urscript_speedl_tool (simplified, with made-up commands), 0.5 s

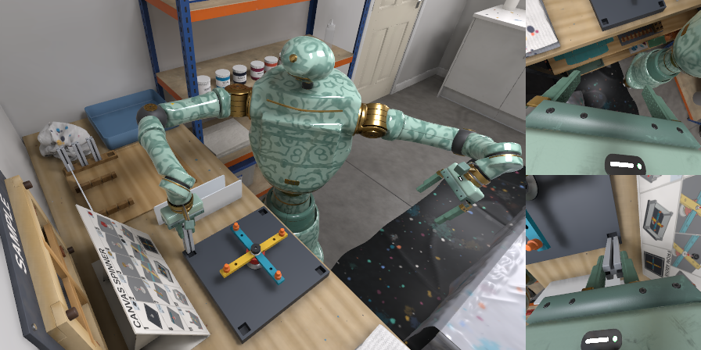R -198 790 581, -1 100 1, -79 0 -62, 26. L 514 660 605, -56 83 -3, -7 -1 100, 110. Base. Camera 934, 3 68 73, 100 -4 0

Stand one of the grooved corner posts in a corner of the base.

right: speedl(in_tool([0.010, 0.001, 0.031, 0.01, 0.01, 0.00]), a=5)
right: rq_move(213)
left: speedl(in_tool([0.000, 0.000, 0.000, 0.00, 0.00, 0.00]), a=5)
left: rq_move(0)
set_base([0.000, 0.000, 0.000])
